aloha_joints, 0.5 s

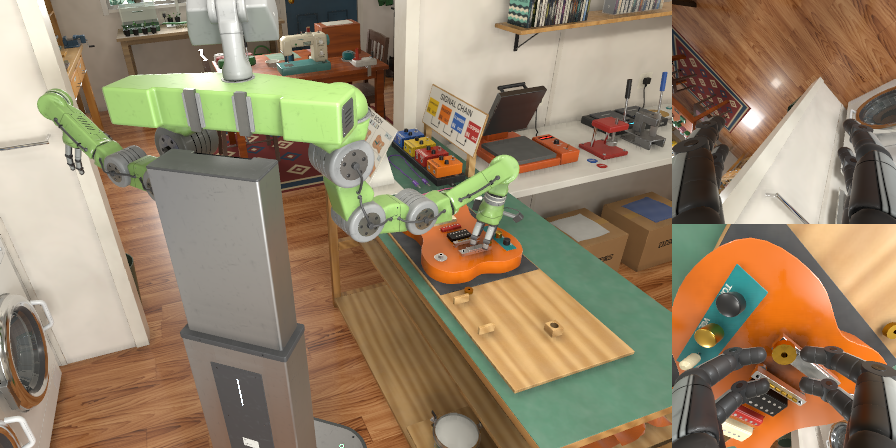R joints 41 13 50 40 136 136 -82, 472 -496 80, 2 14 -99, -99 14 0, 32, tips 19 -24 131, 18 24 131, -18 24 131, -18 -24 130. L joints 77 38 42 44 161 125 62, 332 791 305, 49 23 -84, -87 19 -45, 126, tips 18 74 147, 18 -74 147, -18 -74 147, -18 74 147. Torso joints 799. Base. Camera -885 -552 966, 79 31 -52, 33 -94 -5
[1.338, 0.663, 0.726, 0.772, 2.818, 2.187, 1.074, 1.00, 0.018, 0.074, 0.147, 0.018, -0.074, 0.147, -0.018, -0.074, 0.147, -0.018, 0.074, 0.147, 0.712, 0.232, 0.870, 0.691, 2.366, 2.381, -1.436, 0.26, 0.019, -0.024, 0.131, 0.018, 0.024, 0.131, -0.018, 0.024, 0.131, -0.018, -0.024, 0.130, 0.799, 0.000, 0.000, 0.000]

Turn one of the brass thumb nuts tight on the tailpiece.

[1.338, 0.664, 0.726, 0.771, 2.818, 2.188, 1.074, 1.00, 0.018, 0.074, 0.147, 0.018, -0.074, 0.147, -0.018, -0.074, 0.147, -0.018, 0.074, 0.147, 0.712, 0.232, 0.870, 0.693, 2.365, 2.383, -1.433, 0.16, 0.019, -0.018, 0.131, 0.018, 0.017, 0.131, -0.018, 0.016, 0.131, -0.018, -0.017, 0.130, 0.798, 0.000, 0.000, 0.000]
